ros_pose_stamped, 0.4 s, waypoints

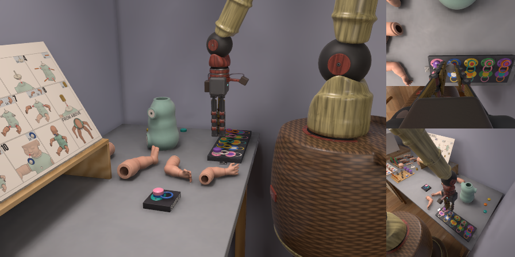R 335 -214 83, -1 2 -100, -26 -97 -1, 25. Base. Camera 460 936 437, -3 -96 -29, -100 4 -1
pose: {position: {x: 0.3348, y: -0.2137, z: 0.0835}, orientation: {x: -0.991, y: 0.132, z: 0.005, w: 0.007}}
gripper: {position: 0.0246}
base: {forward: 0.0000, left: 0.0000, turn_left: 0.000}

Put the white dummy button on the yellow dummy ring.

pose: {position: {x: 0.3295, y: -0.2267, z: 0.0537}, orientation: {x: -0.992, y: 0.128, z: 0.002, w: 0.001}}
gripper: {position: 0.0152}
base: {forward: -0.0001, left: -0.0002, turn_left: 0.000}
